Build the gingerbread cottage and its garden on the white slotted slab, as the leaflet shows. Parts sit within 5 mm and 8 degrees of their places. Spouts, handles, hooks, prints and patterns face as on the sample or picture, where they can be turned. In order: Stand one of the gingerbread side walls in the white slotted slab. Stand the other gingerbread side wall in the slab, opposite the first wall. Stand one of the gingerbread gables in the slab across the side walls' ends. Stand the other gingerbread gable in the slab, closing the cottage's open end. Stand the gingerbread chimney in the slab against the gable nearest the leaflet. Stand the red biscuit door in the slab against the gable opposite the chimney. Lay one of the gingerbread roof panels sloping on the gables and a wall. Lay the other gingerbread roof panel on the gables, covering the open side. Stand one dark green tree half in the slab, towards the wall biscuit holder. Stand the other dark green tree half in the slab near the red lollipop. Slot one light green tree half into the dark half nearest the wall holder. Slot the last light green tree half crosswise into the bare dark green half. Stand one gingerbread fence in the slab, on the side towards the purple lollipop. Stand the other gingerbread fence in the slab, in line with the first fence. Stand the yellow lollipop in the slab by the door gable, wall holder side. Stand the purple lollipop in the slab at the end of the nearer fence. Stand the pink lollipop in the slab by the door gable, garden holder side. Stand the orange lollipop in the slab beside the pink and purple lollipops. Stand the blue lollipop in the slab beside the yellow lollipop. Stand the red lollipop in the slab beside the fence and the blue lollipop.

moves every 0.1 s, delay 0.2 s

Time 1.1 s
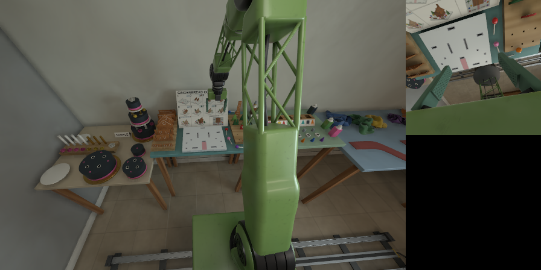C546 R522636438500600500600500507104e534492355

hold
B500503506
B500510520
B500519538
B501526552
B502529557
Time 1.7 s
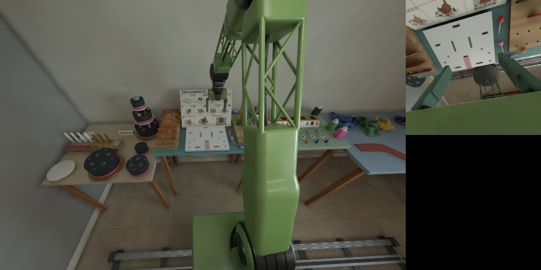C546 R522636438500600500600500507104e534492355

B502527553
B503520540
B502510522
hold
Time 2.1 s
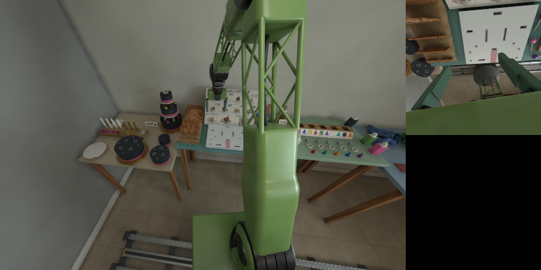C546 R522635438500600500600500507104e535492356

hold
hold
hold
hold
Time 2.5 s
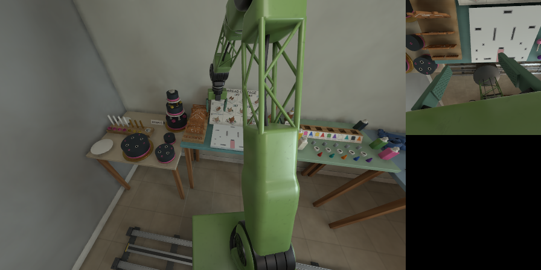C546 R522636438500600500600500507104e534492355

hold
R499501500500500500460
R495503500500499500460
R491506501500497500460
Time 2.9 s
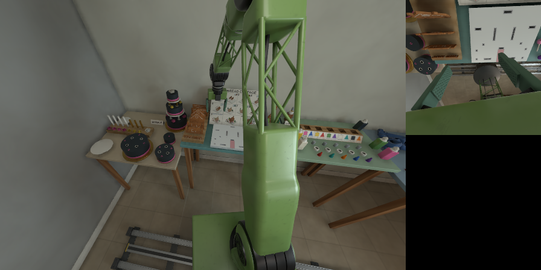C546 R522636438500600500600500507103e534492355

R487510502500492500460
R485513502500487500460
R483516502500484500460
R482517502500482500500
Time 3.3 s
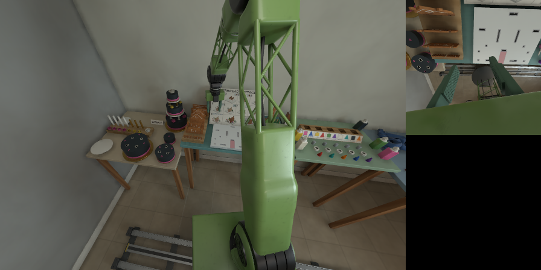C546 R517640438500600500598500518051e531494358

R482516503500481500500
R481516503500481500500
R481516503500481500500
R480514502500481500500
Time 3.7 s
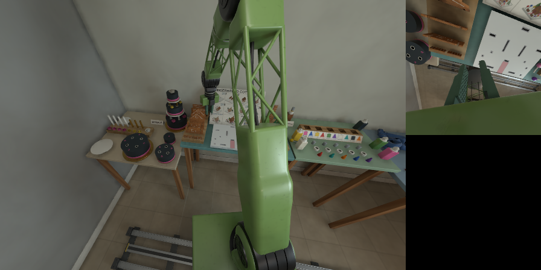C546 R509647439500600500590500545025e526498363

R480514501500481500500
R481515501500481500500
R481516502500481500500
R481515502500481501500
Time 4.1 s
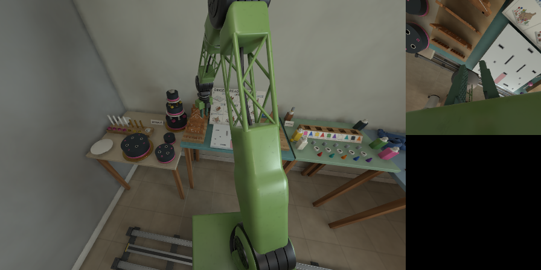C546 R501653440501600500573500568025e520502367

R481516502500481501500
R482517501500481500500
R482517501500481500500
R483518502500481500500
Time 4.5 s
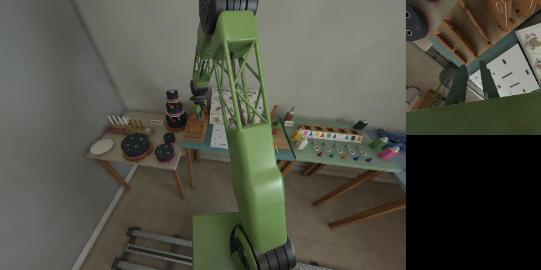C546 R493659441500600500554500584025e515506370

R485519502500481500500
R486519501500482500500
R490521501500486500500
R493520500500490500500
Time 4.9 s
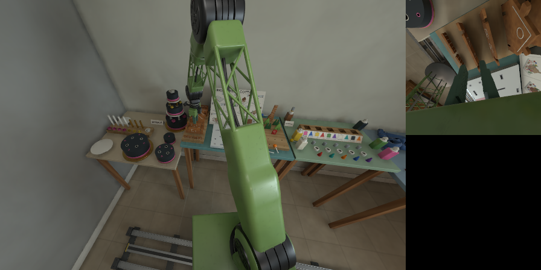C546 R486668441500600499524500597025e508513376

R496519500
R499515500
R500508500
R500503500
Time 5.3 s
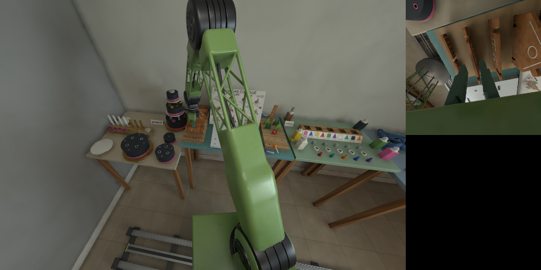C546 R484676441501600499516501599025e506517379

hold
hold
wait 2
R500506500
R500512500501499501500
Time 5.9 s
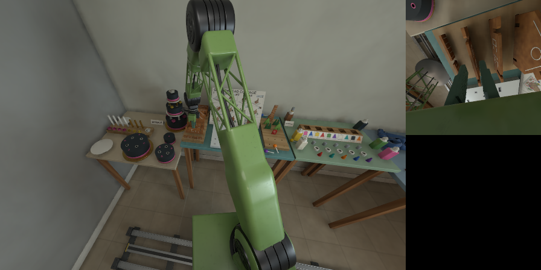C546 R484677441501600499516500599025e505518381

R500516500
R500516500500500500500
R500514500
R500511500
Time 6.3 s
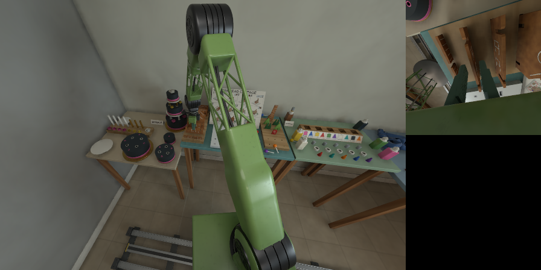C546 R484683442500600500515500599025e504522384

hold
hold
R500500500500500500474
hold
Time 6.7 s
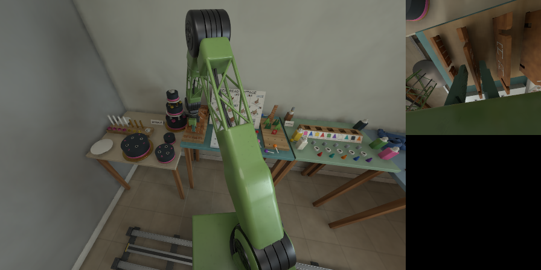C546 R484686441500600500515500599025e504523385

hold
hold
hold
hold
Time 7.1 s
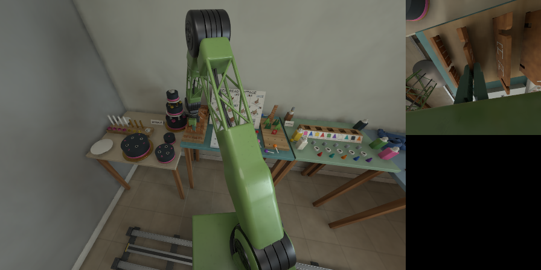C546 R484686441500600500515500599005e504524385

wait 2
R500498500
R500496500
R500492500
R500489500
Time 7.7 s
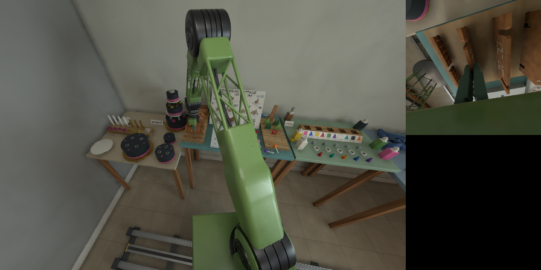C546 R484685441500600500515500599005e504523385

R500487500
R501487499
R507487498500501500500
R514486496500503500500
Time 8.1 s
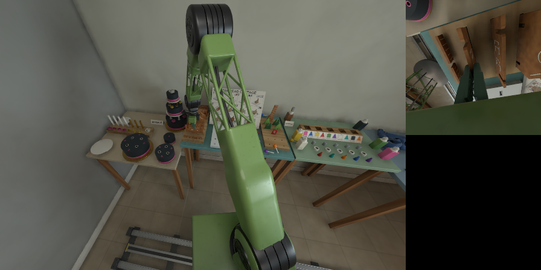C546 R484681441500600500515500599005e505521383

R521484494500508500500
R525483492500514500500
R528481492500517500500
R530482492500518500500
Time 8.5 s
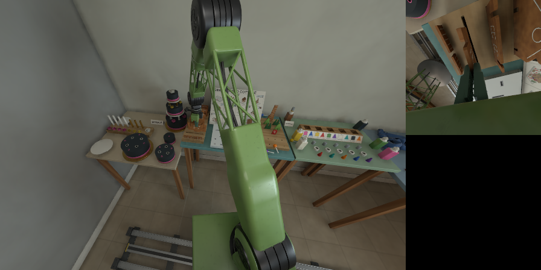C546 R492673439500600500527500596005e511514378

R532483493500519500500
R532484493499519500500
R533486495499519500500
R534489497500520499500
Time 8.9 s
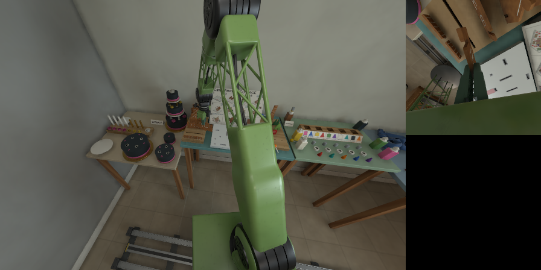C546 R505666436499600500552500585005e521507373

R535494498500520499500
R536499500500519500500
R536504503500519500500
R535507504500519500500
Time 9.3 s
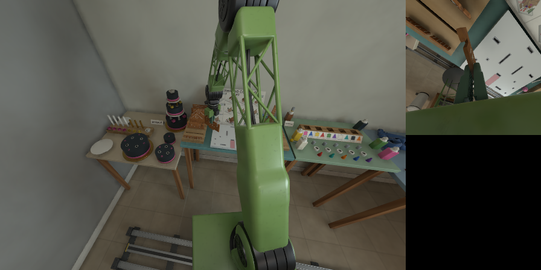C546 R518663435500600500573500569005e528504371

R535510504500519499500
R535511504500519499500
R534511504500519500500
R534510503500519500500
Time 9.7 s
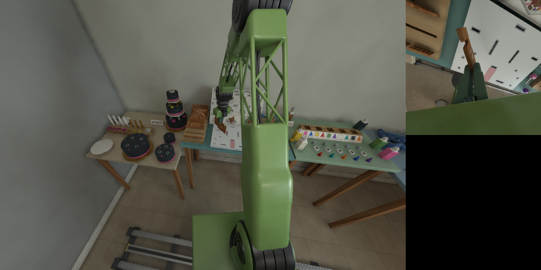C546 R536667437500600500591500542005e540506375

R535510502500519500500
R535510502500519500500
R535510502500519500500
R534510502500519499500
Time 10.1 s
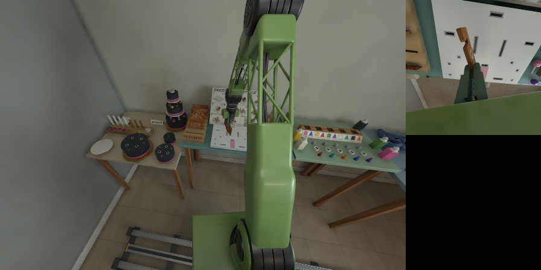C546 R551671438500600500599500514005e550509378

R533510501500517499500
R532510501500514500500
R527508501500509500500
R518507501500504500500
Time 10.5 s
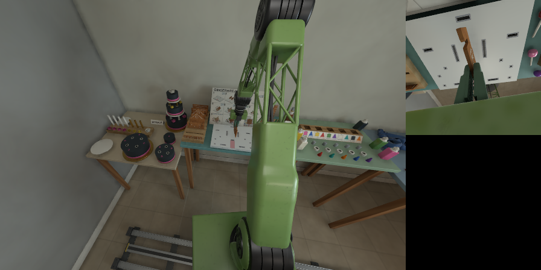C546 R565676438500600500599500489005e560512381

R509509500
R503511500
R500508500
hold
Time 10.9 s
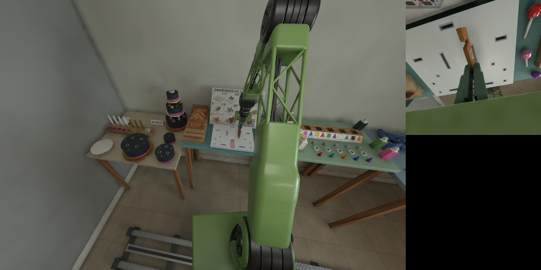C546 R570679439500600500599500485005e563514383

hold
hold
R500502500501501500500
R500504499
R500506499
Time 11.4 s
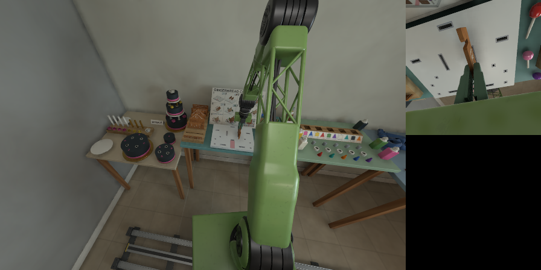C546 R570681439500600500599500485005e563515384

R500507500
R500508500
R500507500
R500504500
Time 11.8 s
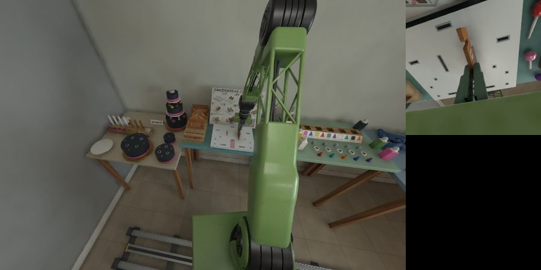C546 R570683438500600501599500484005e564517386

hold
hold
R500501500500500500510
R500501500500500500509
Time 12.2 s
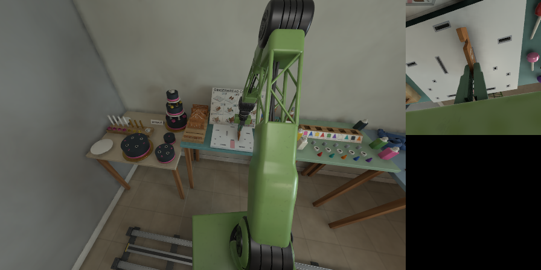C546 R570685438500600500599500485005e564518387

R500500500
hold
hold
hold
